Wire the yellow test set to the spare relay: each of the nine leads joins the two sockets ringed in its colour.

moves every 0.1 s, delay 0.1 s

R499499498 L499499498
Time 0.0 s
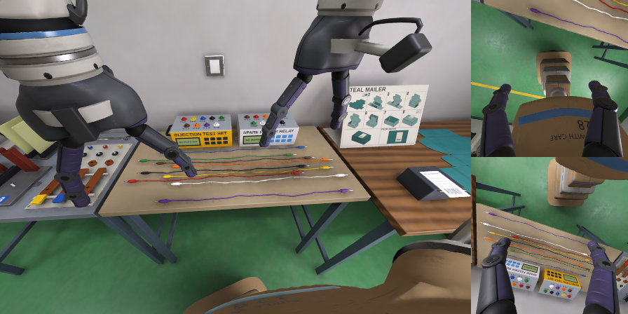C544 R525540309500600500406500465126t500426646i500574647e576476285 L460549287500600500594500535126t500575646i500426647e422479244 E479543

E510510
E534533
L500499499 E562559
E578575
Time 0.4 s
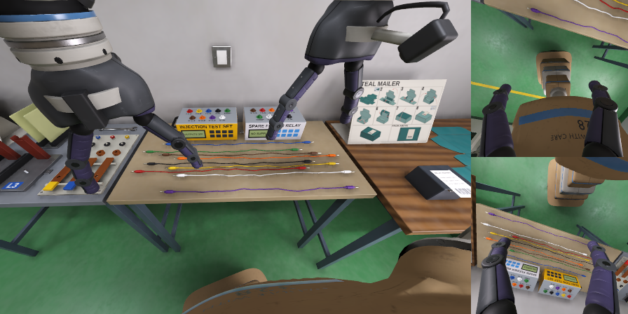C548 R530539307500600500404500471126t500426646i500574647e579475280 L464547290500600500596500529126t500575646i500426647e423478250 E483547

E572569
E548546
hold
hold
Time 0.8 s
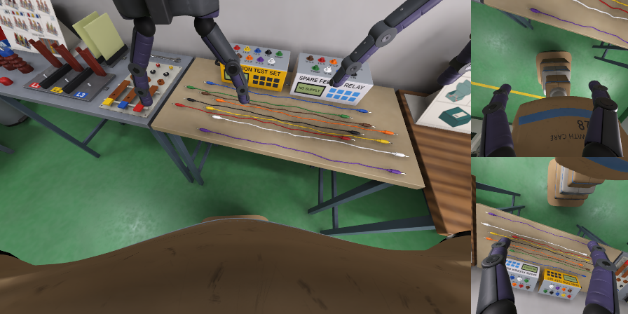C563 R549534299500600500400500498126t500426646i500574647e589471259 L481543300500600500600500502126t500575646i500426647e431474272 E499562

hold
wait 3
R499498499 L499498498
R499494499e501498506 L499495498e500496501
R499488498e501492508 L499488498e500490501
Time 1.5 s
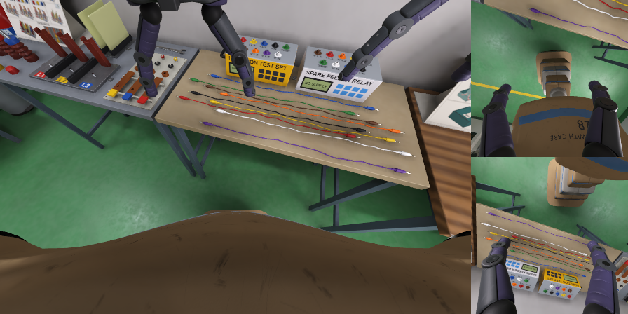C564 R550534298500600500400500500126t500426646i500574647e589471258 L482543300500600500600500500126t500575646i500426647e432473273 E500563

R499481498e501484506 L499481499e500483502
R499476498e498478501 L499476499e501479500
R499471499e495475498 L499471499e503476497
R499472499e495476498 L499472498e503477497
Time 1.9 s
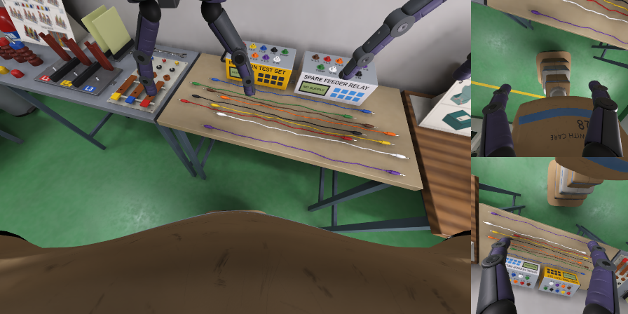C564 R550534298500600500400500500126t500426646i500574647e590471259 L482542301500600500600500500126t500575646i500426647e432473273 E500563

R499475499e497478500 L499476498e501479500
R499478499e499479501 L499478499e501480501
R499478499e499478501 L499478500e501479501
R499477499e499478501 L499477499e500478501
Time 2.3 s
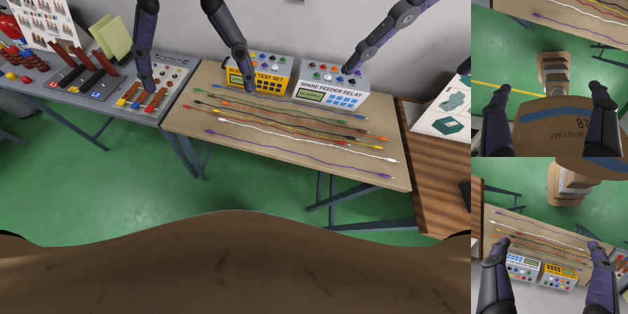C564 R550532299500600500400500500126t500426646i500574647e589471259 L482541301500600500600500500126t500575646i500426647e432473273 E500563

R499475498e498477500 L499476498e500478500
R499476498e499478501 L498477498e500479500
R499478498e500479502 L498478499e500479501
R499479499e500479503 L499478499e500480502
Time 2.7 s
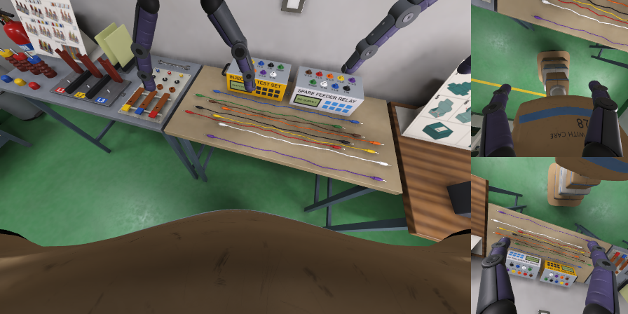C564 R550532299500600500400500500126t500426646i500574647e588470259 L482541301500600500600500500126t500575646i500426647e433473273 E500563

R499477499e498478501 L499477499e501479501
R499477499e499478501 L499477498e501479501
R498480498e501480503 L499481498e500481503
R498485498e504483505 L499485498e498483506
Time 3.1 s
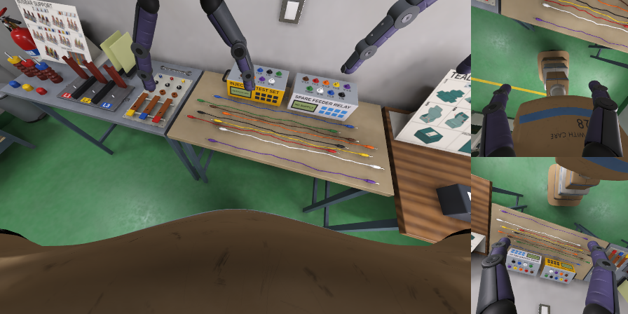C564 R550532299500600500400500500126t500426646i500574647e588471259 L482541301500600500600500500126t500575646i500426647e433473273 E500563

R499492499e503490504 L499492499e499490505
Le500497503
hold
hold
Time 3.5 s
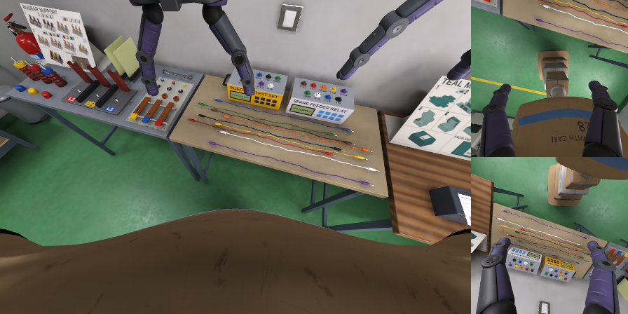C564 R550535299500600500400500500126t500426646i500574647e590472261 L482543302500600500600500500126t500575646i500426647e432474275 E500563

hold
B501500500
B504499497
B510496493
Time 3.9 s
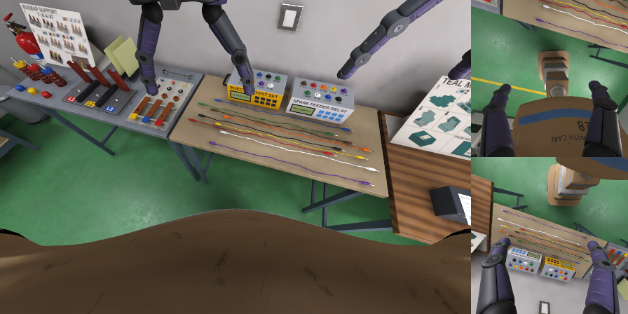C564 R550534299500600500400500500126t500426646i500574647e590471261 L482543302500600500600500500126t500575646i500426647e432474275 E500563

B517494489
R501499501 L501499501 B523491485
B529489481
B534487478
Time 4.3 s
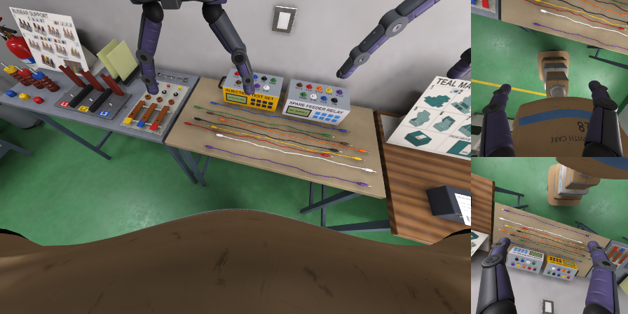C564 R550534300500600500400500500126t500426646i500574647e590471262 L482543302500600500600500500126t500575646i500426647e433474276 E500563

B539486475
B543484473
B544483471
B546483470
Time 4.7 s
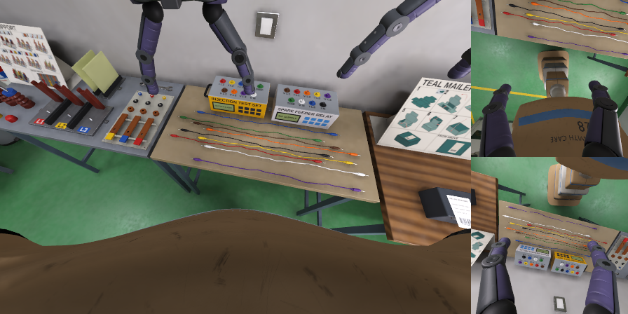C564 R550534300500600500400500500126t500426646i500574647e590471261 L482543302500600500600500500126t500575646i500426647e432474276 E500563

B546483470
B546483471
B544483472
B542484473
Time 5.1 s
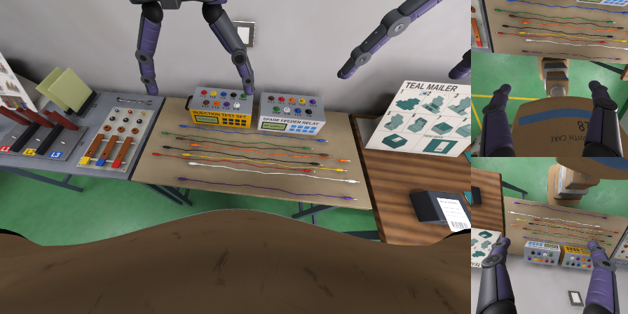C564 R550534299500600500400500500126t500426646i500574647e590471260 L482543301500600500600500500126t500575646i500426647e432474275 E500563

B538486475
B534488478
B528489481
B523491485
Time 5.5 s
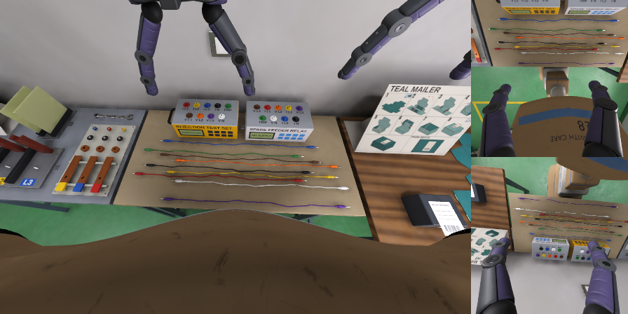C564 R550534299500600500400500500126t500426646i500574647e590471259 L482543301500600500600500500126t500575646i500426647e432474274 E500563

B517494489
B509497494
hold
hold
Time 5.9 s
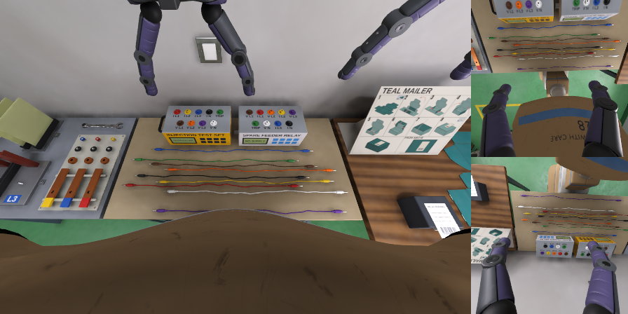C564 R550534299500600500400500500126t500426646i500574647e589471259 L482543301500600500600500500126t500575646i500426647e431474274 E500563

hold
hold
hold
hold
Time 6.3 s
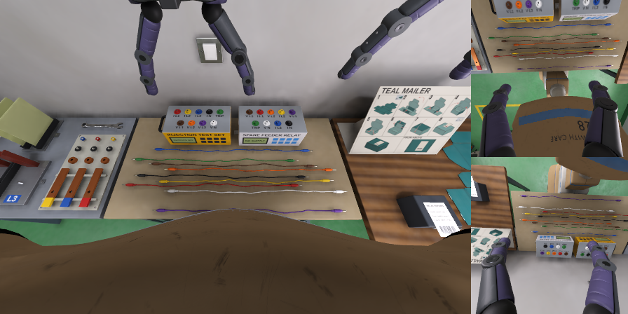C564 R550534299500600500400500500126t500426646i500574647e590471261 L482543302500600500600500500126t500575646i500426647e432474275 E500563

hold
hold
hold
L499500499
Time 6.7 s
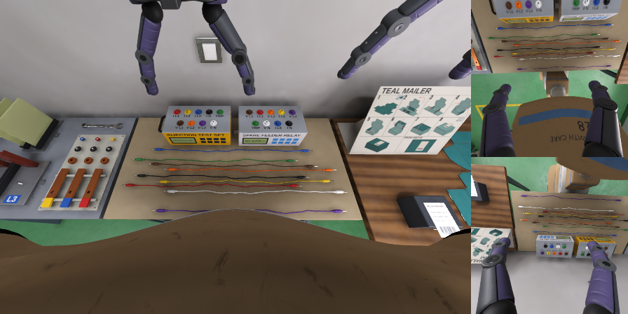C564 R550534299500600500400500500126t500426646i500574647e590471260 L482543301500600500600500500126t500575646i500426647e432474275 E500563

L501502500500500499500
L504505500499500497500
L508507500499500495500
L512510500498500493500
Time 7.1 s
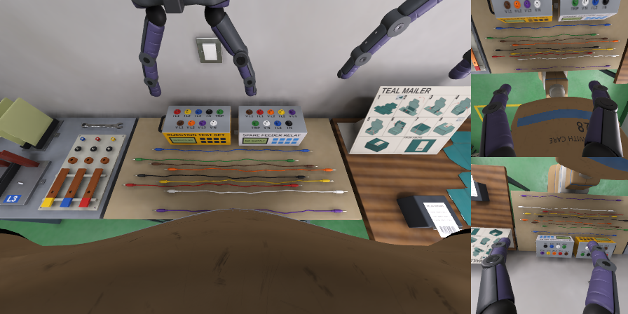C564 R550534299500600500400500500126t500426646i500574647e590471260 L483544302501600499600499500126t500575646i500426647e431475277 E500563

L516511500497499490500
L520513500496498488500
L523513500496497485500e486526530
L527511499495495482500e483532532
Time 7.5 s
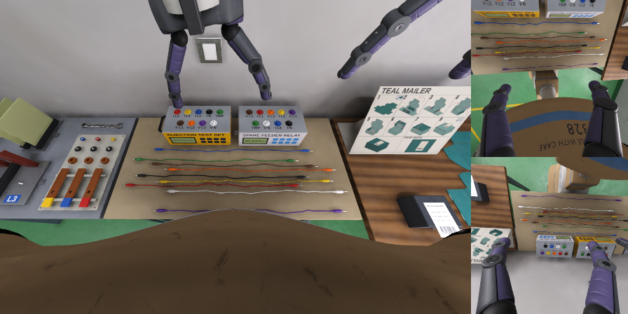C564 R550534299500600500400500500126t500426646i500574647e590471260 L491549302514599495599486502126t500575646i500426647e428481284 E500563

L531508498493492479500e480537532
L533503499491489476500e479541530
L534496501488485474500e477547529
L532490505485481471500e475554527
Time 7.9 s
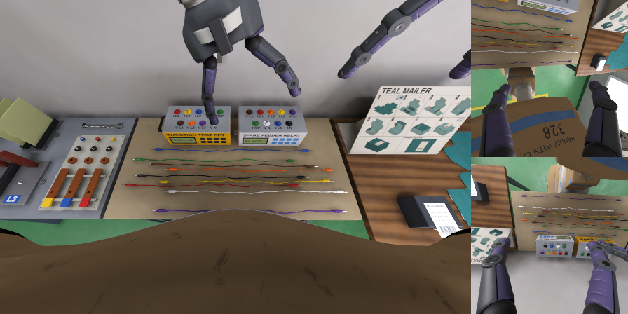C564 R550534299500600500400500500126t500426646i500574647e590471260 L504553302541590489591460514126t500575646i500426647e421495297 E500563

L528483511483478470500e474558522
L522477518479474468500e472565517
L513472527476471467500e472568510
L500471537473468468500e471568503
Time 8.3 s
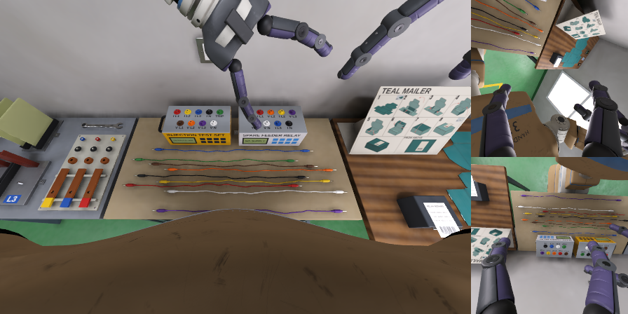C564 R550534299500600500400500500126t500426646i500574647e590471260 L518546307577562489558437551126t500575646i500426647e411518306 E500563

L487473547470466467500e471569495
L473477555467464467500e471568487
L458485560466463468500e473565480
L444496562466463469500e473560473
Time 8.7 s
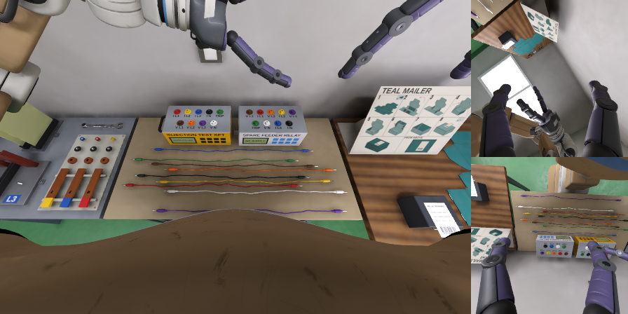C564 R550534299500600500400500500126t500426646i500574647e590471260 L514535326597522514497454589126t500575646i500426647e399544304 E500563

L433507560467463470500e473556467
L424516555468463470500e476549463
L421528548467461469500e482545462
L419541543464459465500
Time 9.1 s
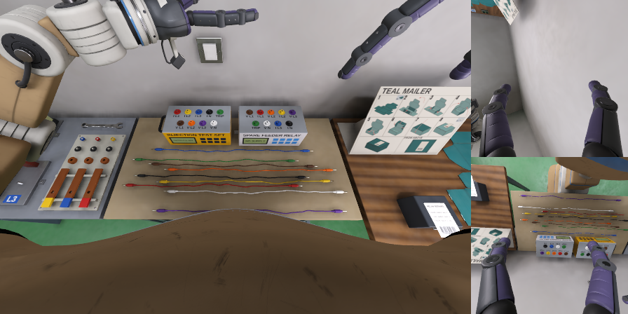C564 R550534299500600500400500500126t500426646i500574647e590471260 L488536352582500558443511581126t500575646i500426647e389566292 E500563

L421549532466459464500
L420556521468459465500e498534463
L423559507471461468500e498527466
L426561496474463470500e499523467
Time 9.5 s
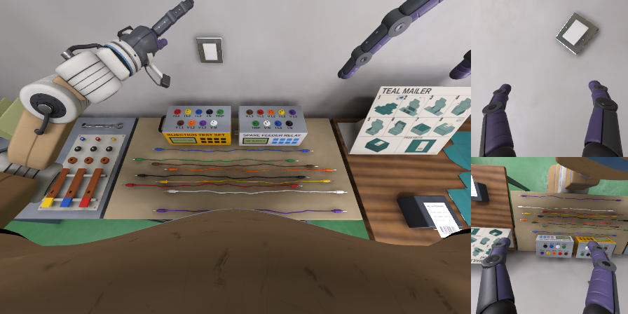C564 R550534299500600500400500500126t500426646i500574647e590471260 L458552367544505589431566531126t500575646i500426647e385582276 E500563

L434559486477466474500e500520469
L441556479479468477500e501516472
L450549475482471481500e501512476
L461540474485476485500e500508482
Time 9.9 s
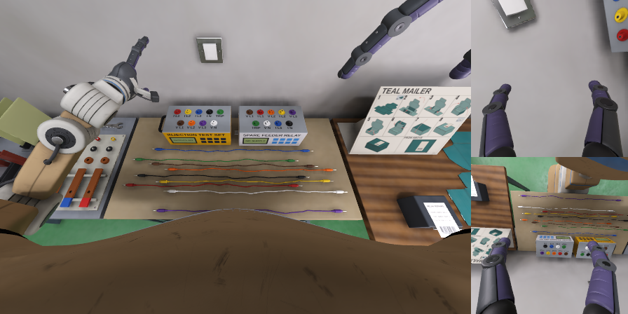C564 R550534299500600500400500500126t500426646i500574647e590471260 L424581364500533594468589469126t500575646i500426647e383590262 E500563

L470533476488481488500e499504486
L479523481491485492500e498502491
L488514487494491495500e499500496
L493506493497495498500e500500499
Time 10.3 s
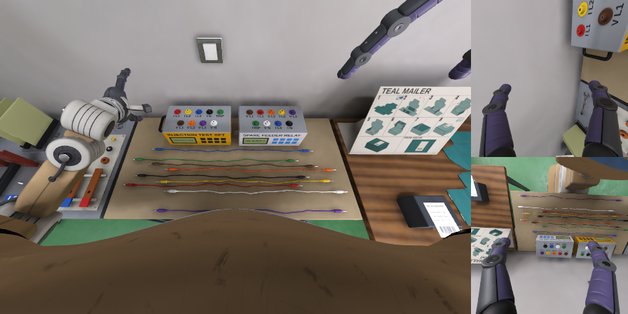C564 R550534299500600500400500500126t500426646i500574647e590471260 L411597354483551584496585448126t500575646i500426647e383593255 E500563

hold
hold
hold
hold
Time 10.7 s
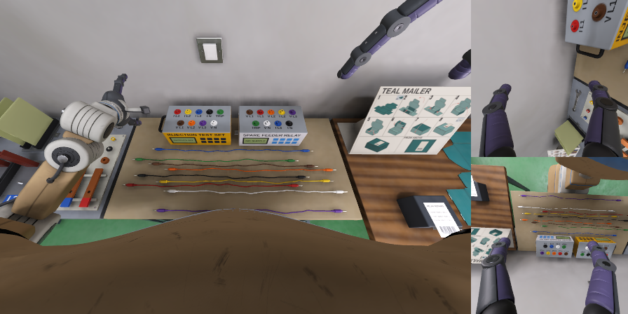C564 R550534299500600500400500500126t500426646i500574647e590471260 L408599353480554582500584445126t500575646i500426647e383593254 E500563

hold
hold
L502497498
L502496498
hold
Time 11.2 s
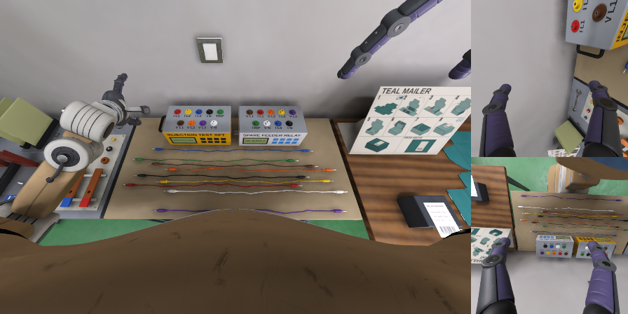C564 R550534299500600500400500500126t500426646i500574647e590471260 L409599353480553582500584445126t500575646i500426647e382592254 E500563

hold
hold
R501500499
R501502502
R501506507501499500500
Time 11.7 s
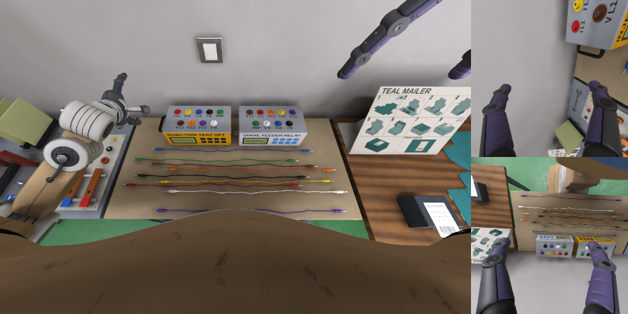C564 R550534299500600500400500500126t500426646i500574647e590471261 L409598353480553582500584445126t500575646i500426647e383593254 E500563

R500511513503498500500 L501499499
R499518519504497500500
R497523525505497501500e507515526
R494529531507497503500e509521531
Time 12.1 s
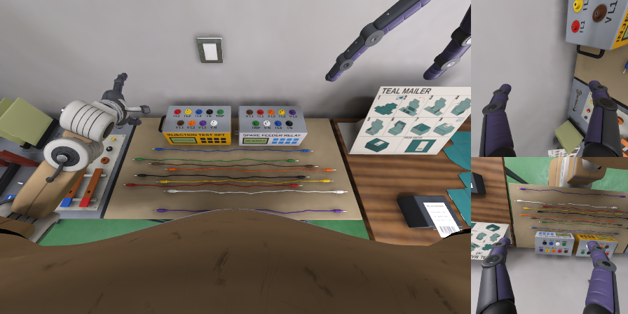C564 R550540306500600503400500497126t500426646i500574647e591473265 L409598353480553582500584445126t500575646i500426647e382592255 E500563

R491533534508498505500e511525533
R487538536510499507500e512530534
R482541536511500509500e513535535
R477544536512502513500e515541534
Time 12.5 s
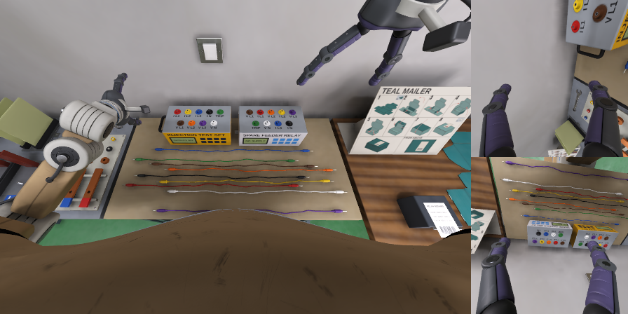C564 R545555321493599514400494494126t500426646i500574647e595483278 L409598352480553582500584445126t500575646i500426647e382592254 E500563

R474543535512505516500e516546531
R473542533513508519500e517552528
R474540530513511521500e517557524
R476537528512516523500e518560518
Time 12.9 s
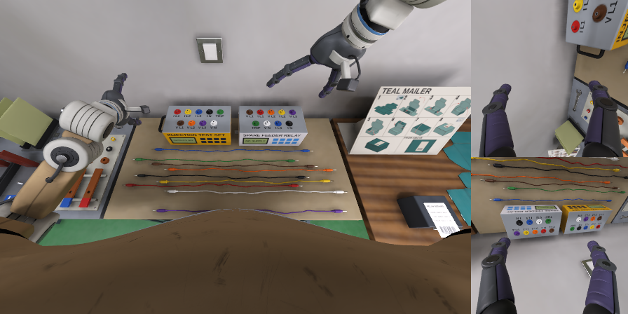C564 R535571334476593528403476498126t500426646i500574647e600501291 L409598352480553582500584445126t500575646i500426647e382592254 E500563

R482533525511520523500e516560512
R490531522510524524500e518563505
R500527519509527523500e517561499
R511527516508530522500e517560492
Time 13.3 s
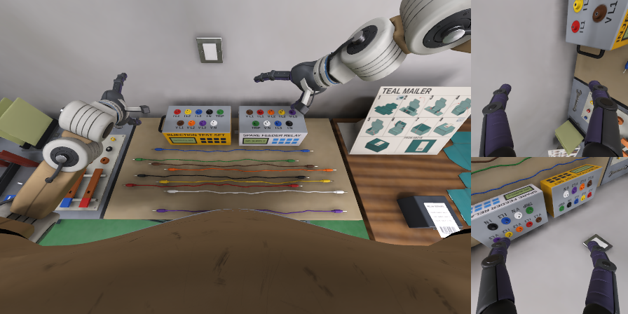C564 R527587347459575553420443520126t500426646i500574647e606524296 L409598352480553582500584445126t500575646i500426647e382592254 E500563

R522525512507532520500e515555486
R532524507506534518500e515551482
R539524501505533515500e513545478
R543522495504532511500e511540478
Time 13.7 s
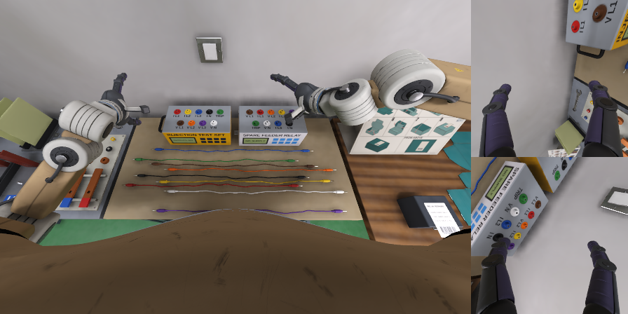C564 R537597353471560575453423543126t500426646i500574647e613546292 L409598352480553582500584445126t500575646i500426647e382592254 E500563

R545521491503531508500e509535478
R544519487503529506500e508529479
R543517484503526504500e508523479
R538513483502522503500e507518482
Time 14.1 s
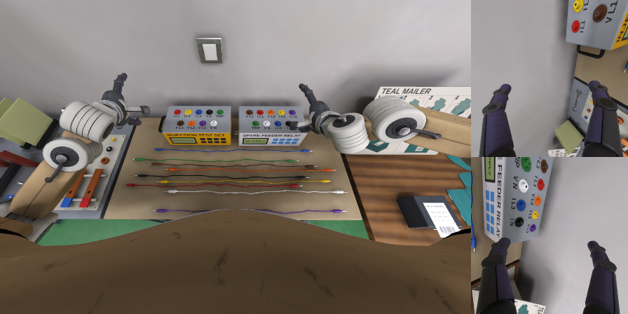C564 R556606349498555584483417554126t500426646i500574647e617561283 L409598352480553582500584445126t500575646i500426647e382592254 E500563

R532510483502519502500e504514485
R525507485501515501500
R517505489501510499500
R510502494501505499500
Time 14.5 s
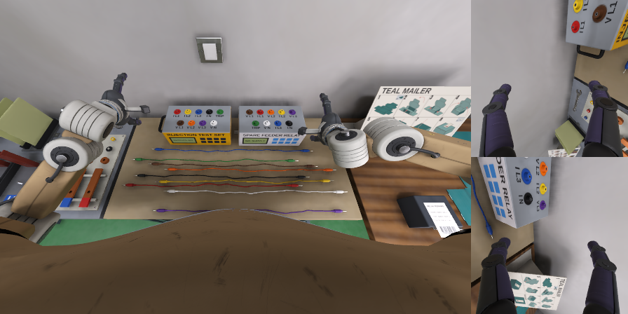C564 R569610343517554582499416555126t500426646i500574647e620567275 L409598352480553582500584445126t500575646i500426647e382593254 E500563

hold
R501499499500501500500
hold
R500499498
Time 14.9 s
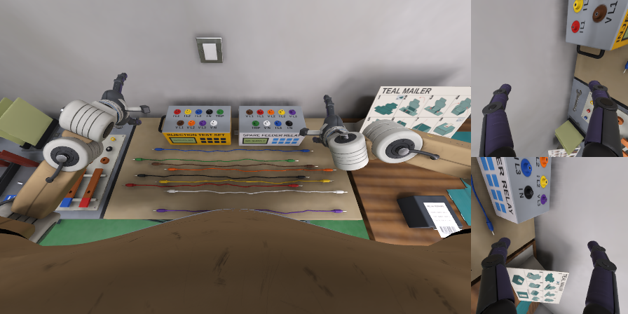C564 R570611343520553582500416554126t500426646i500574647e620567275 L409598352480553582500584445126t500575646i500426647e382593254 E500563

hold
hold
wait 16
R500500498t500507500i500493500 L499502498t500493500i500507500
R499502496t500512500i500488500 L497506497t500488500i500512500
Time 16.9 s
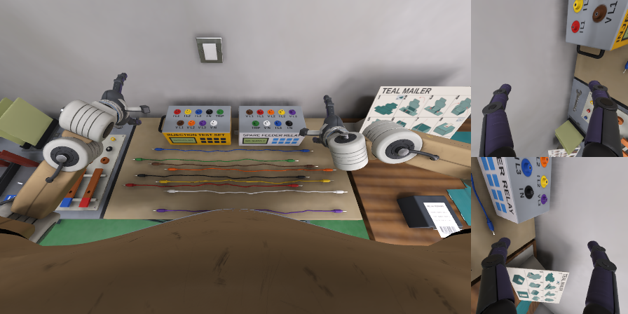C564 R570611342520553582500416554126t500426646i500574647e620568275 L409598352480553582500584445126t500574646i500426647e382593254 E500563

R498506493498501498500t500511500i500489500 L495512496497499501500t500489500i500512500
R497510491495503496500t500509499i500490499 L493517495493498502500t500491500i500511500
R498515489493504495500t500507500i500489500 L492521494491497503500t500493500i500511500
R498517488493504495500t500506500i500489500 L491524494489497503500i500511500
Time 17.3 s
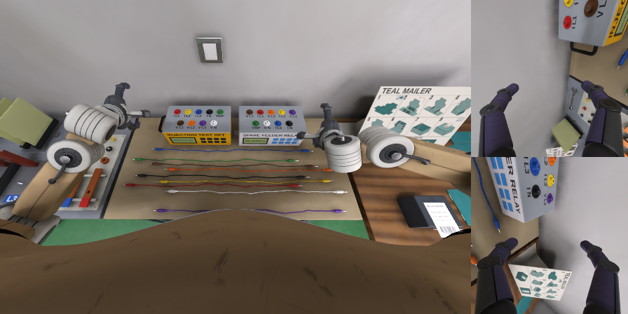C564 R570614340523555580499418557106t500438646i500561647e619571274 L407603351478557580499581442106t500562646i500439647e383593253 E500563

R497518488493504495500t500506500i500488500 L489523494489497503500t500495500i500511500
R497519489492504495500t500506500i500489498 L489525493488497503500t500494500i500511498
R497519489492504495500t500507500i500489494 L489524493488497503500t500493500i500511494
R497519490492504496500t500507500i500488488 L489524493488497503500t500492500i500512489
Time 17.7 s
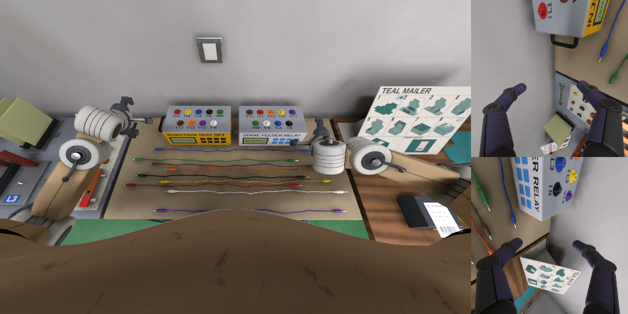C564 R569623335533563571497426567081t500447646i500545646e613580271 L402615349472569567499570428082t500553646i500455646e388597252 E500563

R497520491491503497500t500508499i500487486 L489523493489497503500t500492499i500513486
R496520492490503497500t500508495i500489489 L489524492488498503500t500492496i500511489
R496519493490503497500t500508492i500490494 L490523492488498502500t500492493i500510494
R496519494490503498500t500509490i500490498 L489524492488498502500t500492490i500509498
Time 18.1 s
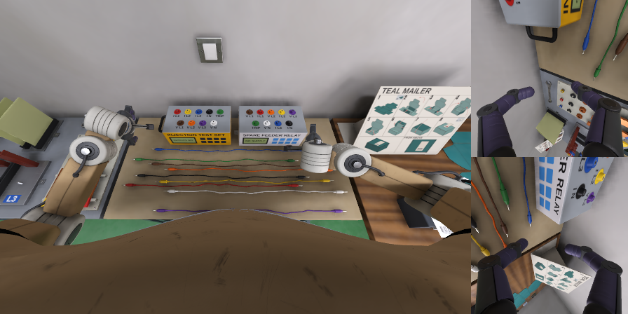C564 R568632332539570560497436576056t500457643i500530631e607587269 L397626346467578554499556417056t500543644i500470632e392599253 E500563

R496519495490503499500t500512488i500489500 L489523492488498502500t500488487i500508499
R495520495489503499500t500510491i500495500 L489524491487498502500t500489490
R495519496488502499500t500508495i500496500 L489522491488499501500t500492494i500505500
R495519497488502500500t500505499i500498500 L490522491488500501500t500495498i500504500
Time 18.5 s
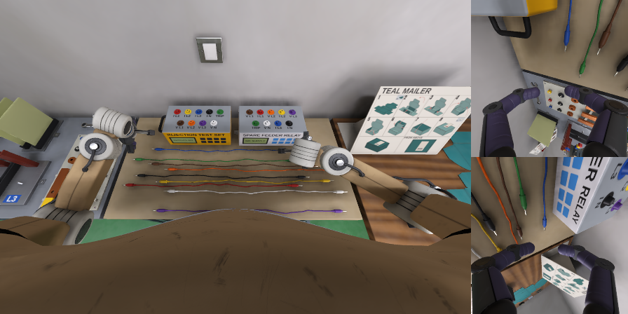C564 R566640330543577547499448586033t500470631i500520631e599594266 L393636342464585538500541409035t500530631i500478631e396601255 E500563

R495519499487502500500t500505500 L490522491488500501500t500495500
R495518499488501500500t500506500 L490521491489500502500t500495500
R495517500488500501500t500505499i500497499 L491520491489500501500i500503499
R495516501487500501500t500510496i500487493 L491520491489500501500t500491496i500512493
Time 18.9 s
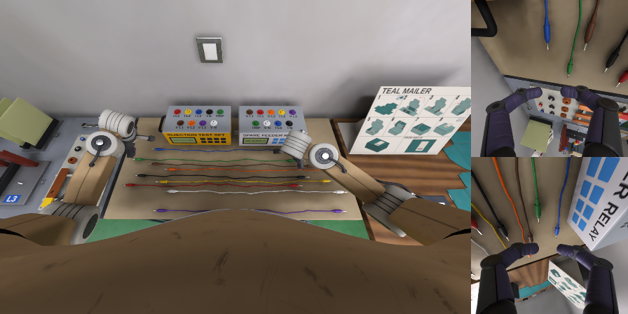C564 R564649329544584531501465594025t500477630i500518631e590599265 L388646339462589524499525403026t500524630i500482631e399601257 E500563

R495515502487500501500t500501499i500496498 L492518492490501501500t500496500i500499500
R496515502488500502500t500507497i500489494 L493518492490501501500t500496499i500505498
R496515502488500502500t500499502i500507504 L494517492490501500500t500500502i500494503
R496514503488499502500 L494517492491501500500t500500501i500496502
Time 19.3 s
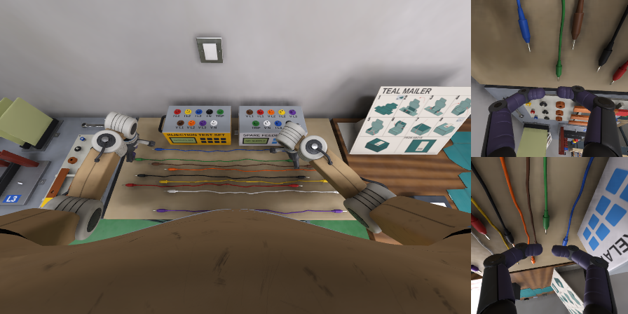C564 R562655330542589517502481598013t500482628i500511627e580602266 L385654336462591512498512401016t500519629i500486628e400601260 E500563

R497513503489498502500 L495516493493501501500
R498512502490498502500 L497514495494501501500
R499508501494499501500 L498510497
R500505500497500501500i500501500 L500506498
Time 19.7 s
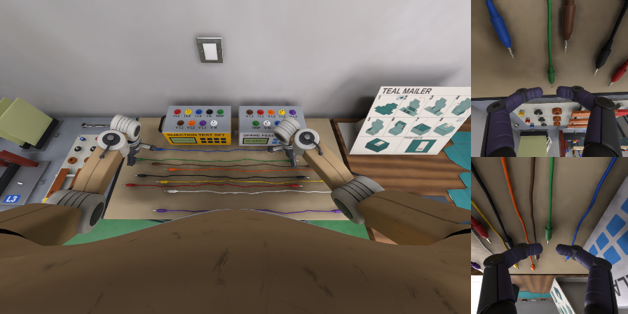C564 R561661331540592503500497600019t500482630i500517631e572601271 L383661333461592502497501400019t500518630i500482630e401600264 E500563

L501502498
hold
hold
hold
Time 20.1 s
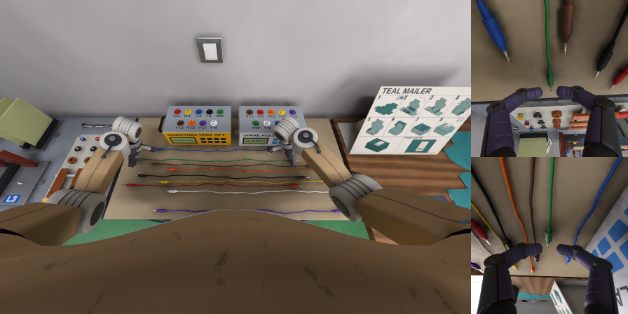C564 R561663331539592500500500600020t500481630i500518631e571600272 L383663333461592502496500400020t500518630i500482630e402600264 E500563

L500498500
hold
R501498498
R501497498
hold
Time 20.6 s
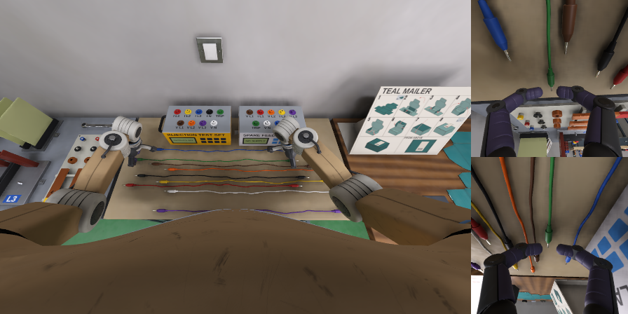C564 R561663331539592500500500600020t500481630i500518631e571600272 L383663333461592502496500400020t500518630i500482630e402599264 E500563

R501499499
hold
hold
R501501499 L500500498
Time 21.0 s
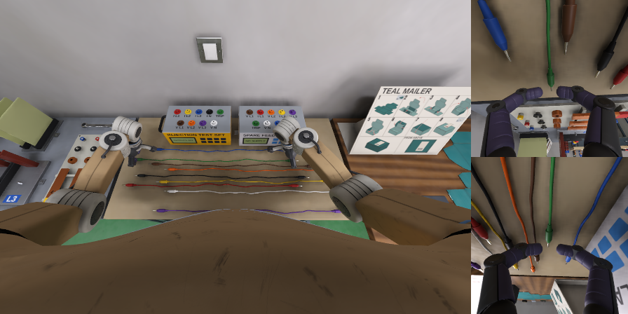C564 R561663331539592500500500600020t500481630i500518631e571600272 L383663333461592502496500400020t500518630i500482630e402600264 E500563

R501505498 L500503497500499500500
R501511498 L500509497
R501515498 L500513498500499500500
R501515498 L500514499500499500500
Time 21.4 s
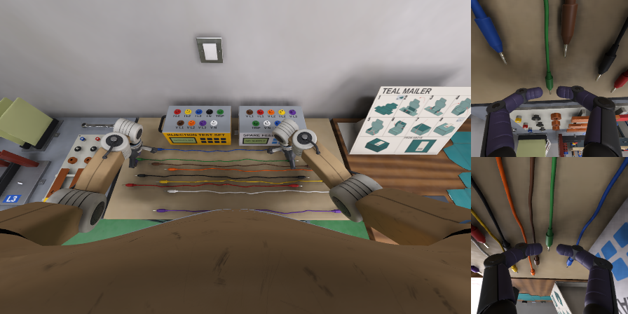C564 R561665330539592500500500600020t500481630i500518631e571600272 L382665332461592501497500400020t500518630i500482630e402600264 E500563

R501513499 L500513499
R500508499 L501508499
R500504499 L501503499
hold
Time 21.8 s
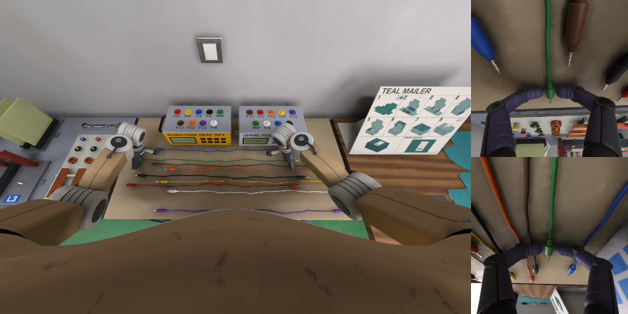C564 R561670331539592500500500600020t500482629i500518630e570600273 L382670333461592501498500400019t500518629i500482630e402599266 E500563

Rt500499502 Lt500501502
Ri500501502 Li500499502
R500503498
Rt500504502i500497502 Lt500496502i500503502
R499502498t500504501i500496501 L502502499t500496501i500504501
R498501498 L503501499
